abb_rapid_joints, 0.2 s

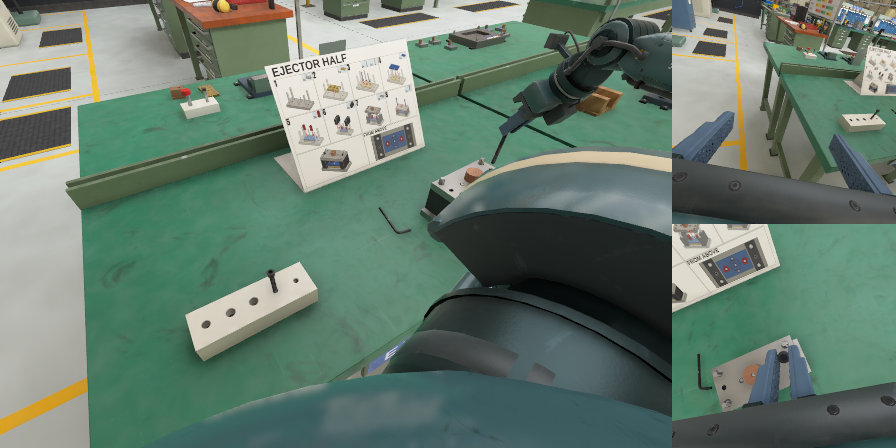R joints 79 123 -82 89 -77 58 -14, 236 -727 196, 49 -20 -85, -39 -92 -1, 12. L joints -30 30 76 133 -67 83 -35, 278 390 265, 79 -53 -32, -56 -83 0, 110. Torso joints 389. Base. Head -46 45. Camera 86 -58 499, 49 -50 -71, -72 -70 0
T_ROB_R: MoveAbsJ [79.2,123.5,-82.0,88.6,-76.7,58.0,-13.5], vmax, fine, tool0;
T_ROB_R: g_MoveTo 12.0;
T_ROB_L: MoveAbsJ [-30.2,30.4,75.8,133.1,-66.5,82.9,-35.3], vmax, fine, tool0;
T_ROB_L: g_MoveTo 110.0;
Set_torso [388.5];
Set_base [0.0,0.0,0.0];
Set_head [-45.7,45.1];

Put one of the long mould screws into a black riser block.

T_ROB_R: MoveAbsJ [79.4,123.6,-83.3,89.0,-76.7,56.8,-13.7], vmax, fine, tool0;
T_ROB_R: g_MoveTo 0.0;
Set_base [-0.2,-0.1,0.0];
